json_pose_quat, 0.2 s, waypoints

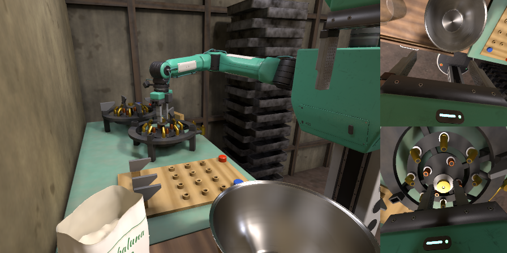R 568 -462 144, 0 0 -100, -75 -66 0, 39. L 507 277 377, 0 0 -100, 0 -100 0, 110. Base. Camera 828 445 420, -38 -87 -32, -92 40 0
{"right": {"position": [0.568, -0.462, 0.144], "rotation": [0.000, -0.911, 0.412, -0.001], "gripper": 0.039}, "left": {"position": [0.507, 0.277, 0.377], "rotation": [0.000, 1.000, 0.000, -0.001], "gripper": 0.110}, "base": [0.000, 0.000, 0.000]}

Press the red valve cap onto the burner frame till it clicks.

{"right": {"position": [0.555, -0.442, 0.162], "rotation": [0.000, -0.916, 0.402, 0.000]}}
